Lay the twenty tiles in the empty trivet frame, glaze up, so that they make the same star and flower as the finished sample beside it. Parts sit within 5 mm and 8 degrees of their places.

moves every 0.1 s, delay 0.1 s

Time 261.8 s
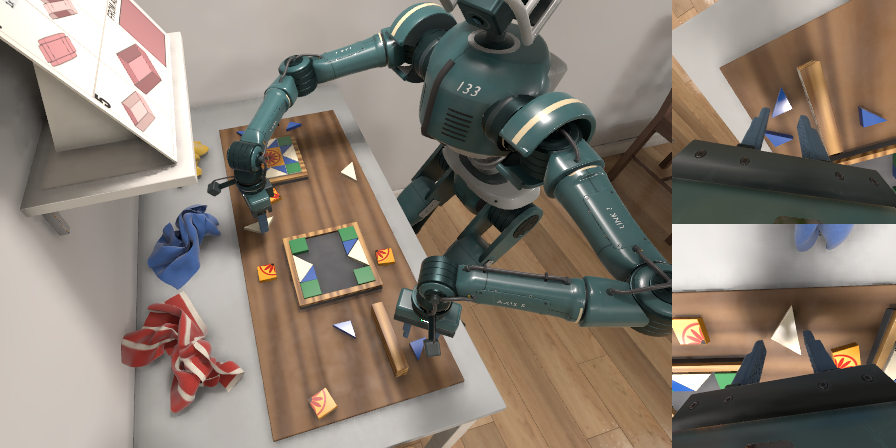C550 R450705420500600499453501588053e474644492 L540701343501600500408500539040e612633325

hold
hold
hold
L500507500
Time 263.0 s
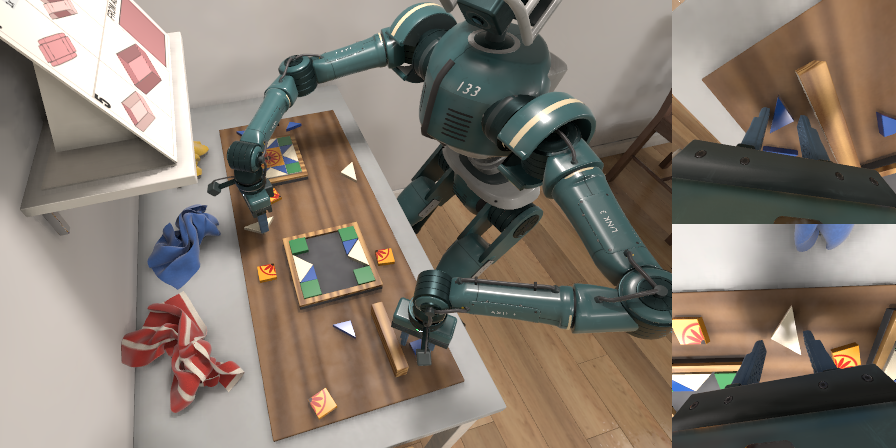C550 R450705420500600499453501588053e474644492 L540710342501600500409500542040e610635325

L500499500500500500480
hold
hold
hold
hold
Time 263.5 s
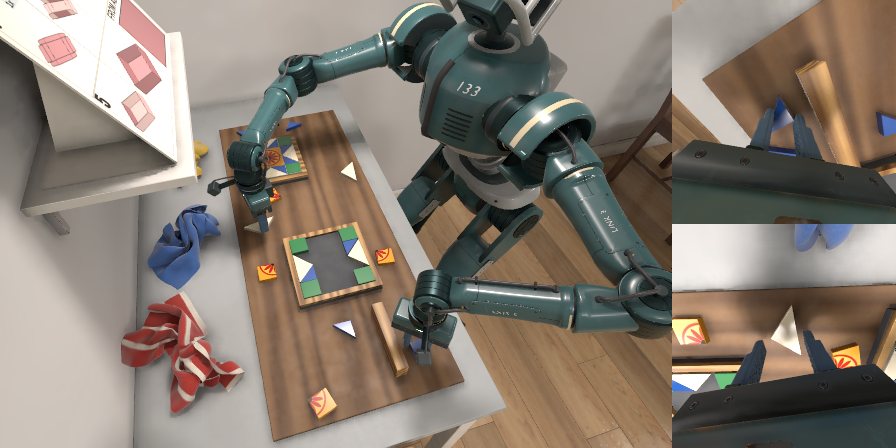C550 R450705420500600499453501588053e474644492 L540710342501600500409500542027e610635325

hold
hold
L500500500500500500490
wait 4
L500494500
L499485501500499500500
L496475507500491500500
L491470515500481500500
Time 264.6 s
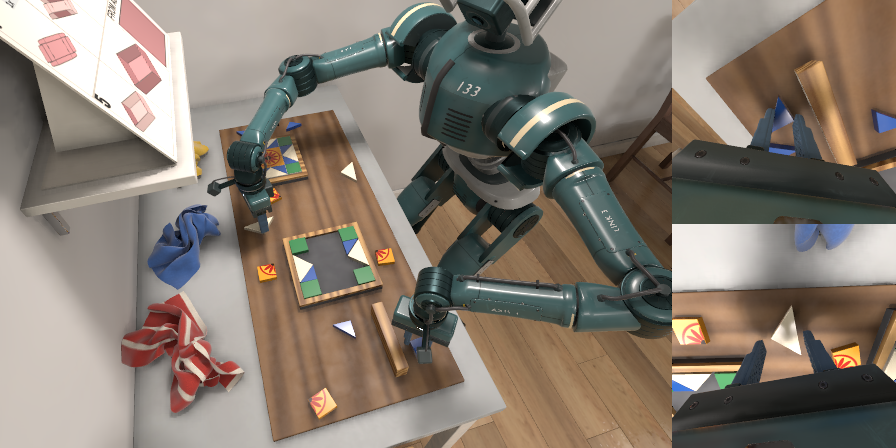C550 R450705420500600499453501588053e474644492 L539706343500600500408500540027e610634325

L483476526500473500500e477498497
L477486536500468500500e464501497
L474494541500466500500e457506499
L473499542500466500500e453508502
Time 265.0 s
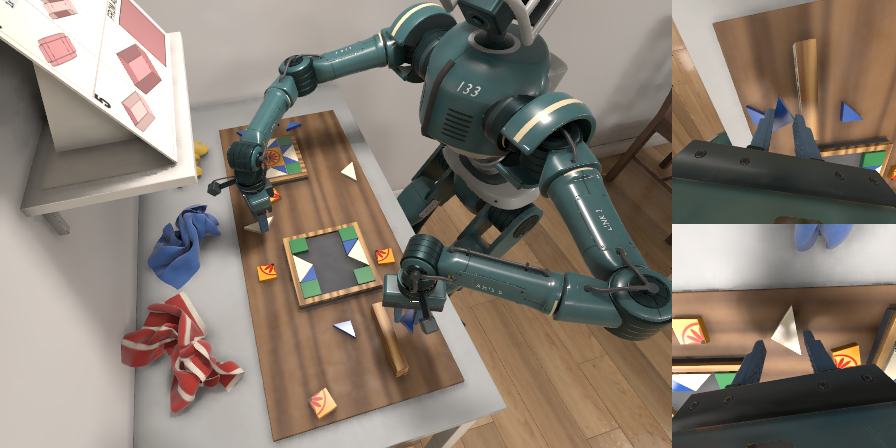C550 R450705420500600499453501588053e474644492 L531697356501600500400501498027e597635324

L473501542500465501500e453508505
L473500542500465501500
L474500542500465500500
L474502541501466500500
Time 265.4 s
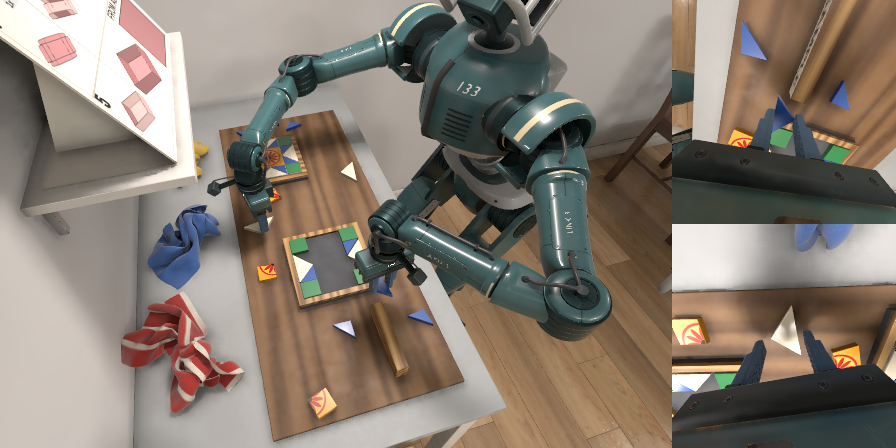C550 R450705420500600499453501588053e474644492 L521697372500600500411500454027e580638326

L476506537501469501500
L480509532500473501500
L487511520500480501500
L494512509500488500500
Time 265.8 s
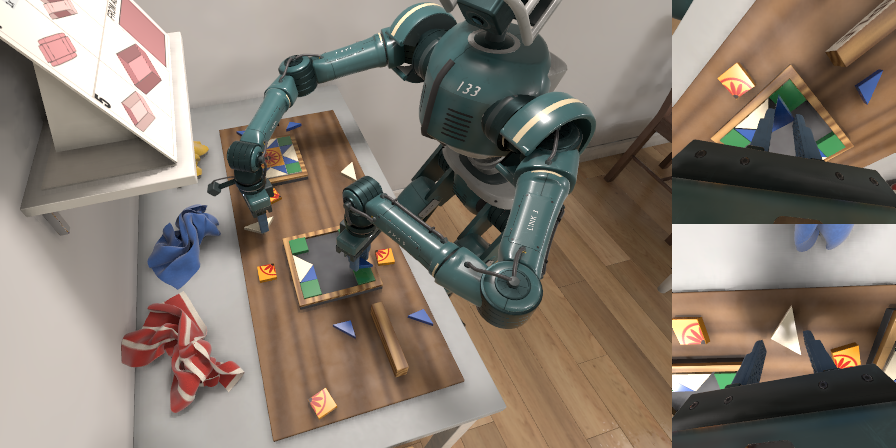C550 R450705420500600499453501588053e474644492 L510700389500600500445500417027e560644335

L498507503501494500500
hold
hold
hold
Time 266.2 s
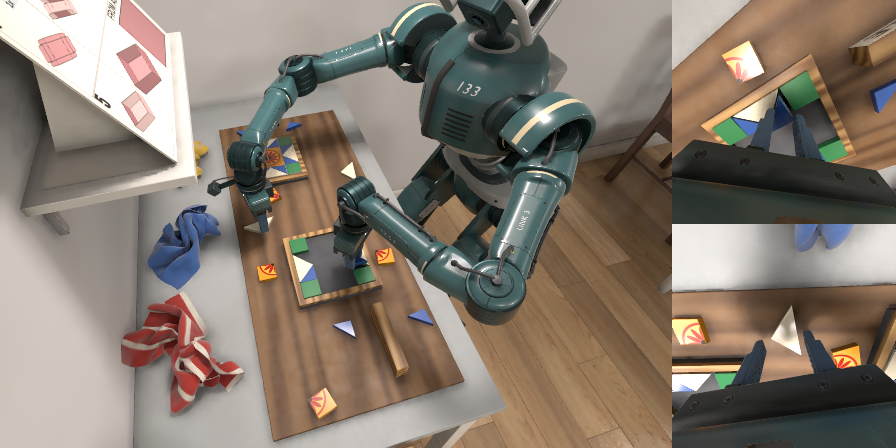C550 R450705420500600499453501588053e474644492 L509702391500600501452501412027e560645335

R500507500500501500500 L501502499
R500513500 L501503499e500496499
R501512500 L501505499e501498499
R500508499500500500480 L500506499
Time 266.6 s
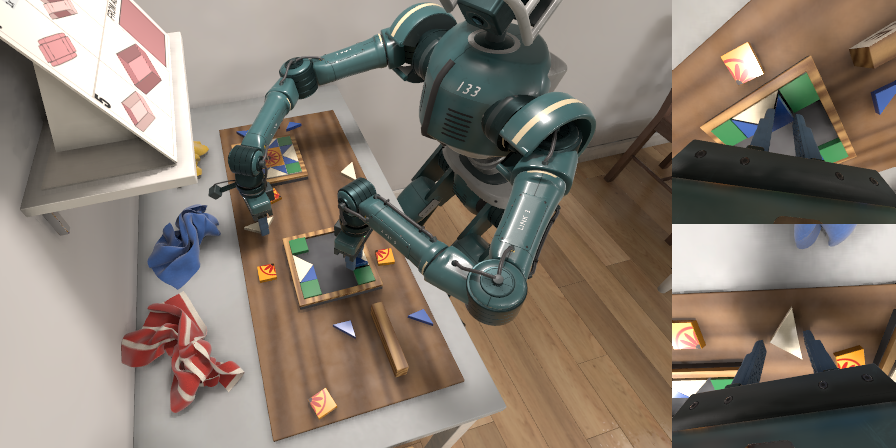C550 R450709420500600499454501589053e474646492 L509703390501600501452501412027e560645335

R500505499 L502506500
L503504501
L502502500
L501502500
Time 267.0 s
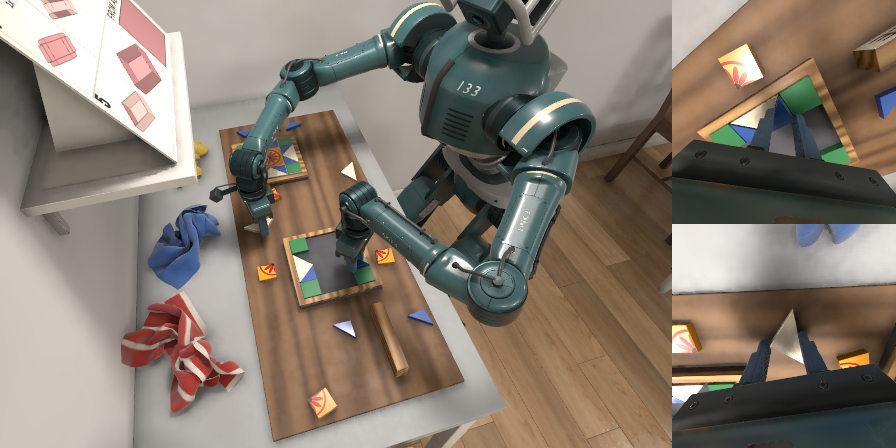C550 R450710420500600499454501589040e475647492 L510705390500600501452501412027e561646335

hold
hold
R500499500500500500490
hold
R500500500
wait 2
L500500500500500501514
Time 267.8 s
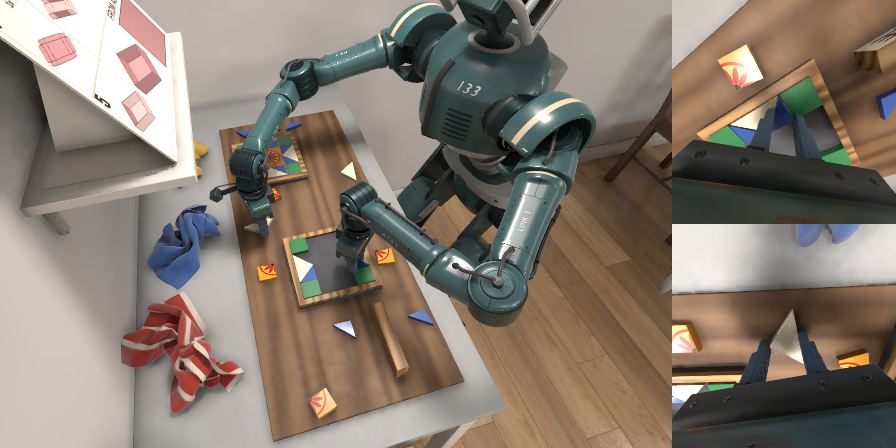C550 R450710420500600499454501589039e475647492 L510706391500600501452501412027e561646335

L500500500500500501505
hold
hold
R500496500 L500496500
R500489500 L500490500
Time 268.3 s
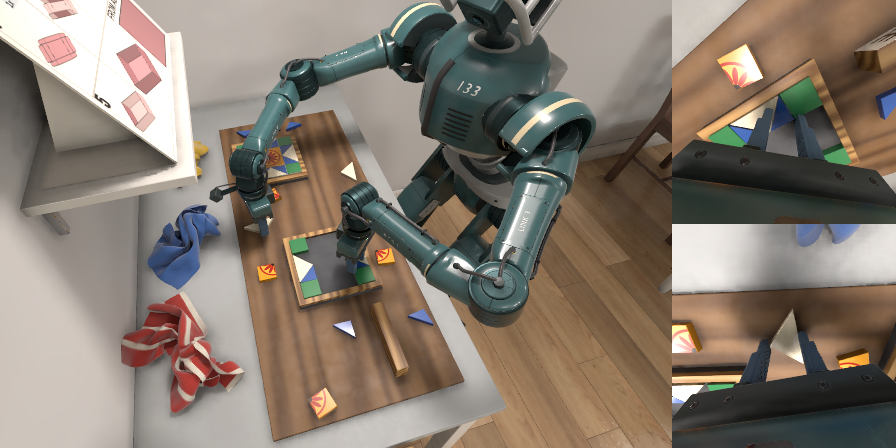C550 R450710420500600499454501589039e475646492 L510705391500600501452500412032e561646335

R508484497500501500500 L505487493500505500521
R523483492500503500500 L514489482500514499500
R535486488500505500500 L521492473500522499500
R542492485500506500500 L525494469500529500500
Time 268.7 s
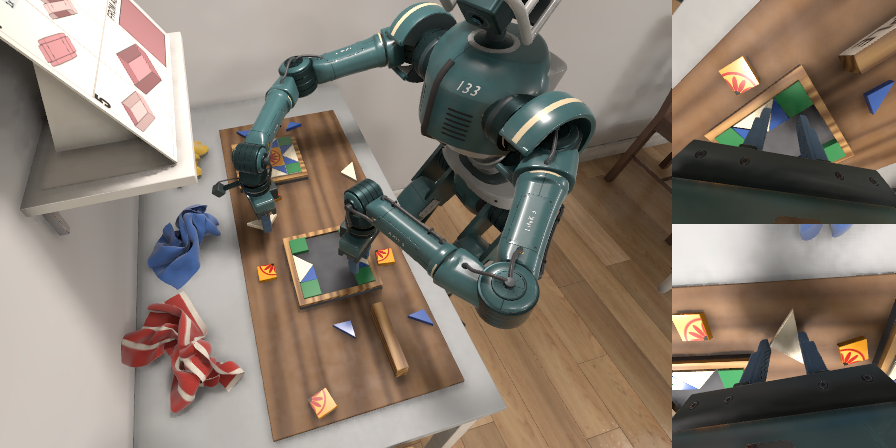C550 R457703418500600499457501590039e474644492 L514701385500600501440501420046e569642330

R546497484500506499500 L526495467500532500500
R548499484500506499500 L526495466499533499500
R546500485500506500500 L525495468499532499500
R542500486500505500500 L524496471500528499500
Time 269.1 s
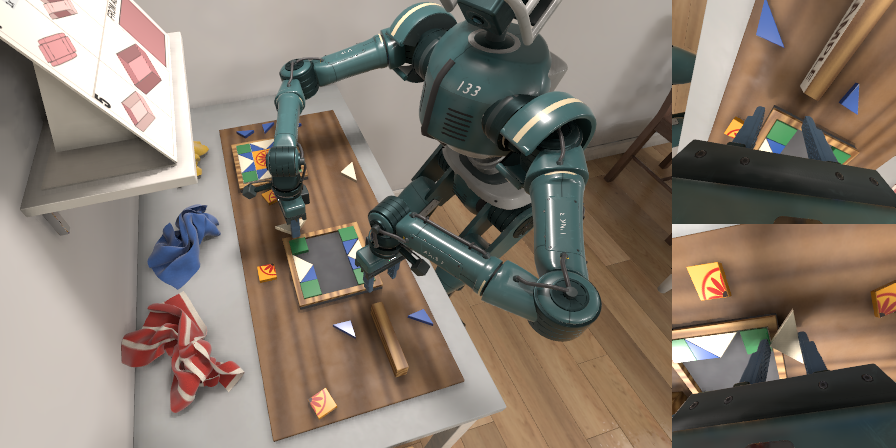C550 R478702412501600499466501594039e475646487 L525698371500600500409500457053e587637325

R533500489500504499500 L519497476500522500500
R522500492500503499500 L512498484500516500500
R512500496500502500500 L507499492500509500500
R505499498
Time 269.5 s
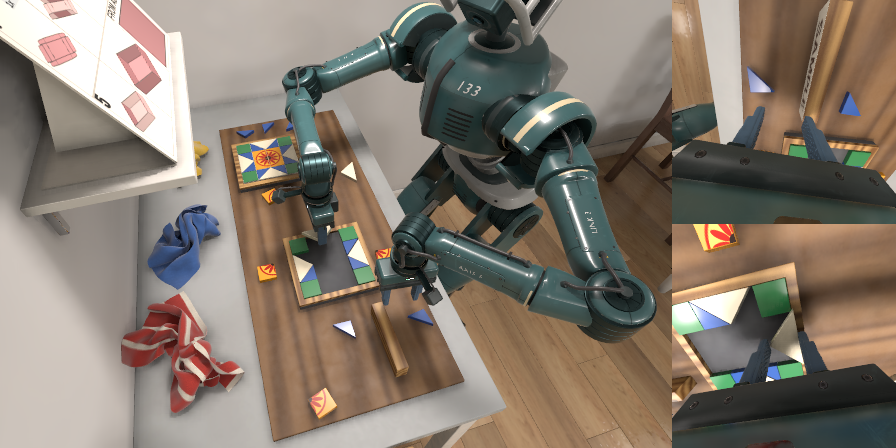C550 R490702408501600499471501596039e477647482 L533697362500600500401500486053e598635324

L500500499499501499500
hold
L500500500500500500500
R499501501
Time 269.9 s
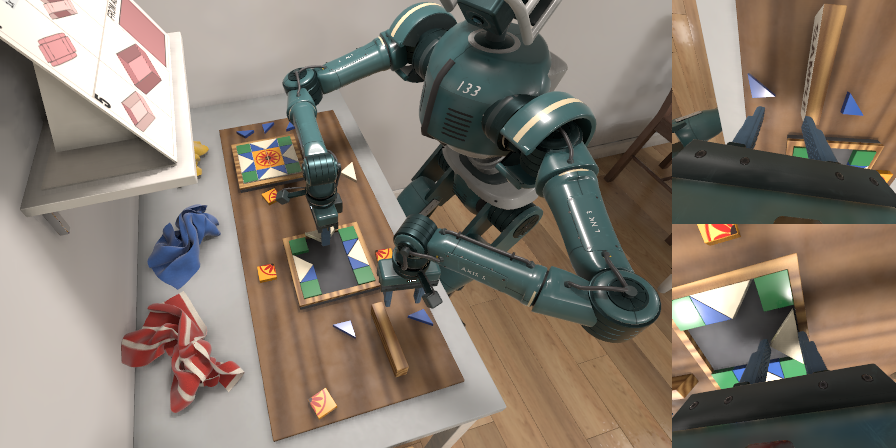C550 R491702407501600499471501596039e477647482 L533697361501600500401501488053e598635324

R499503502
R499506501
R500509500
R500509501
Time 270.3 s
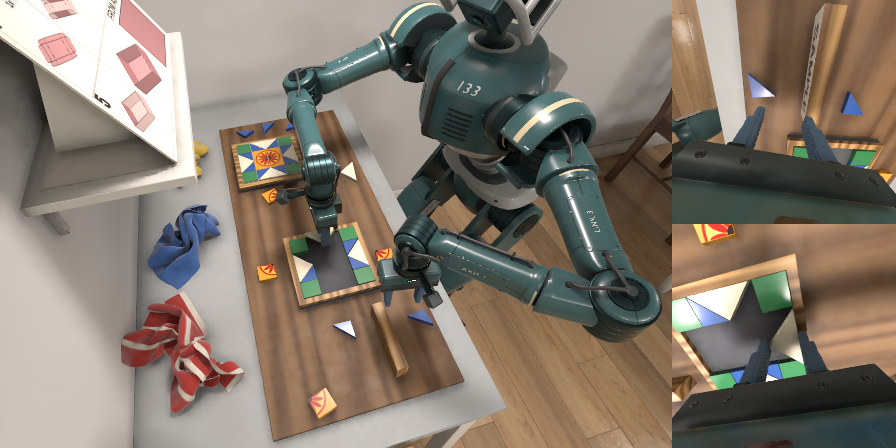C550 R491704408501600499471501596039e477648483 L533697361501600500401501488053e598635324

R500507502
R499504501
R500502500
R500501501
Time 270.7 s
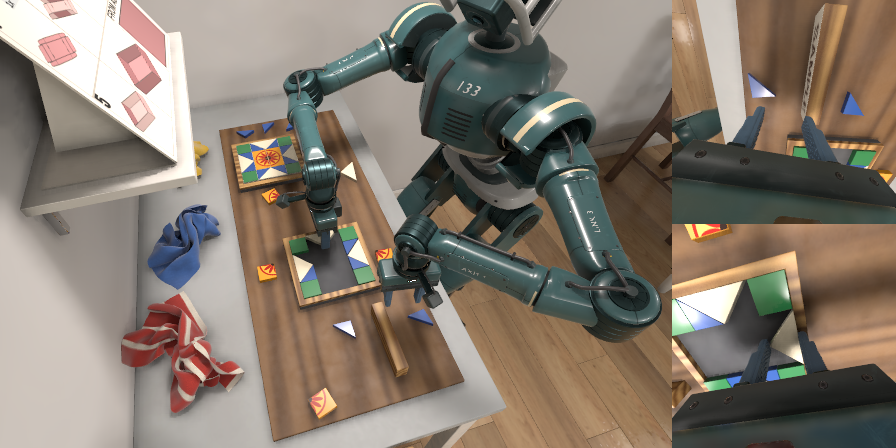C550 R491706408501600499471501596039e477649483 L533697361501600500401501488053e598635324

R500501501
hold
hold
R500500500501500500514
R500500500501500500505
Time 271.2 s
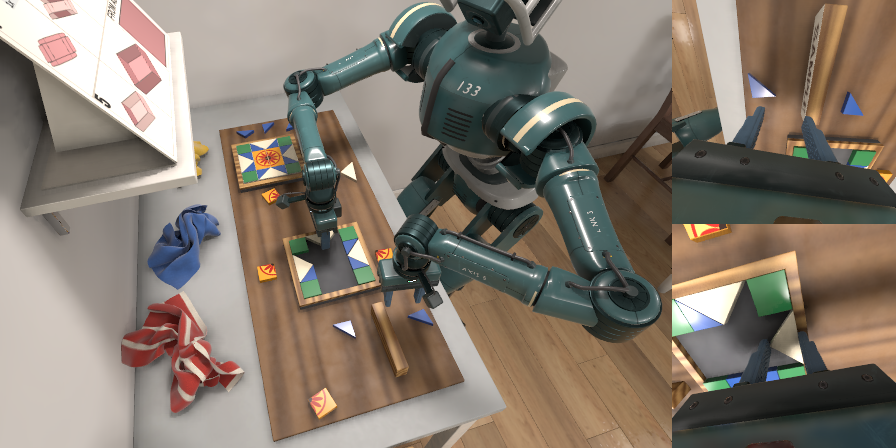C550 R491707408501600499471501596040e478649483 L533697361501600500401501488053e598635324

R500499500 L499500502
R500492500 L497501512
R498486503500500500496 L494501524
R490486516 L492501534e470502502
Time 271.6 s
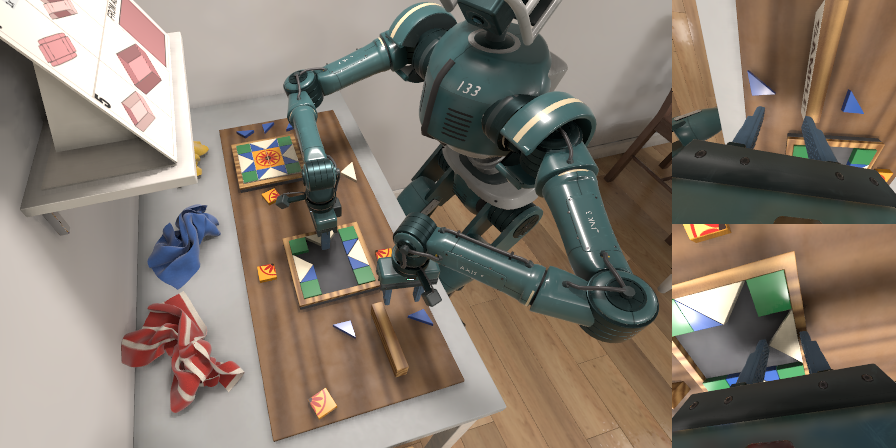C550 R491704408501600500471501596041e477648483 L532697365501600500401501488053e593636324

R482489531 L491501541
R476493541500501499500 L489501546
R473497545500502499500 L488501548
R473500546500502500500 L488502549
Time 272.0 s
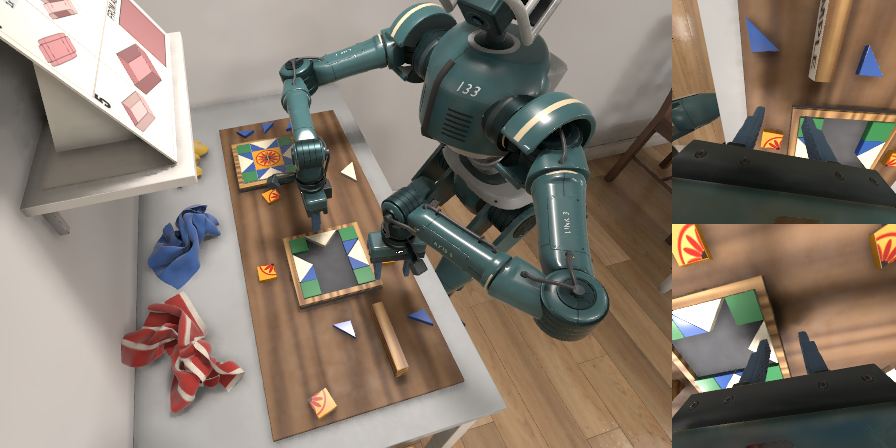C550 R482700422501600499472501596040e473646501 L528698383501600500401501488053e574639328

R474501546500502500500 L489502549
R473500546500502500500 L489502549
R473500546500502500500 L488501549
R473500546501502500500 L488501550e456506534
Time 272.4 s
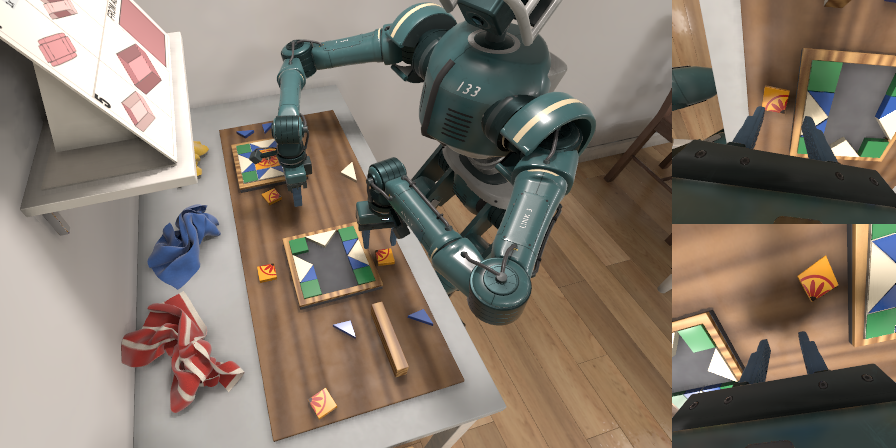C550 R470700443501600499476502597040e474644521 L523698405501600500401501488053e553644340

R473500546501502500500 L489502550e460505536
R473500546500502500500 L489502549e463505540
R473500546500502500500 L489502549
R473500546500502500500 L488501549
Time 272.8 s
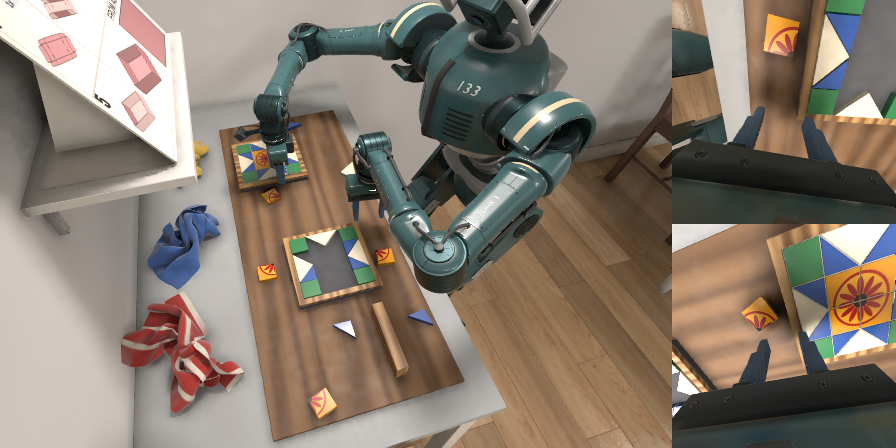C550 R459700460501600499478501598040e478642534 L518699424501600500401501488053e539646353

R473500546500502500500 L488501549
R473500546501502500500 L489502549
R473500546501502500500 L489502549501499501500
R474500546500502500500 L489502549
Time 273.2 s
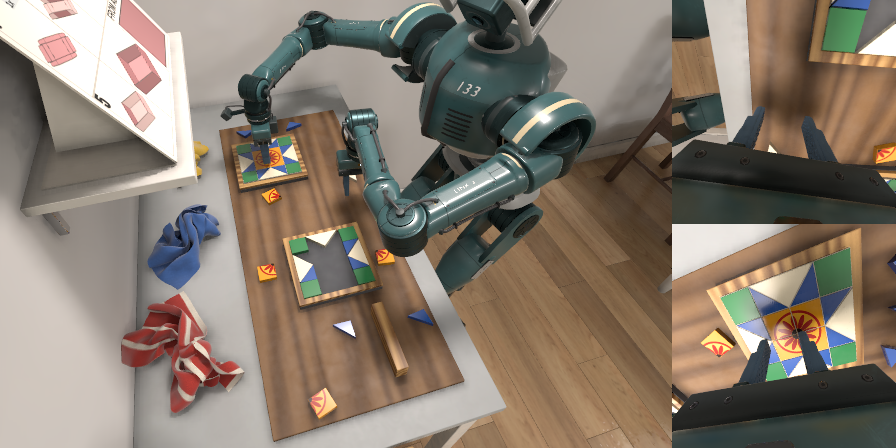C550 R445700483501600499481501598040e485639548 L512700449501600500401501488053e526648378

R474500546 L489502548501500500500
R473500546500502500500 L489505544
R473501545e507494509 L490508538
R476504541500502501500 L494510525
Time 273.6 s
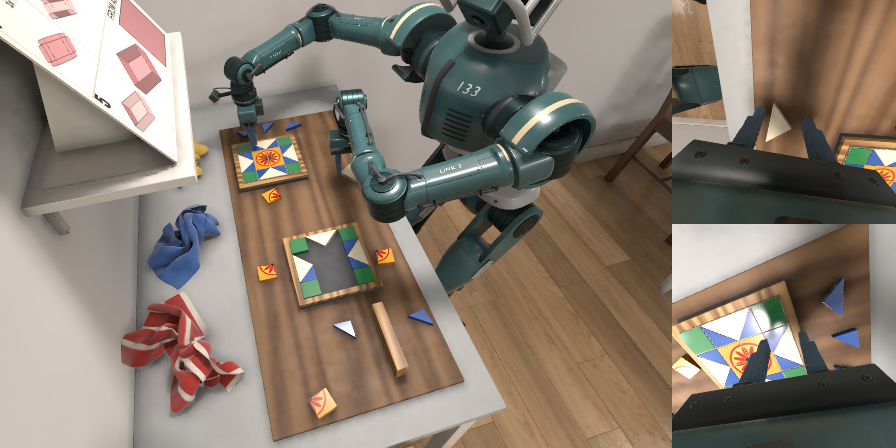C550 R433700503501600499484502599040e489637554 L507701469502600500401502487053e522649398

R480507535 L497510513
R486511523501501500500 L498506504
R493511512
R498507504
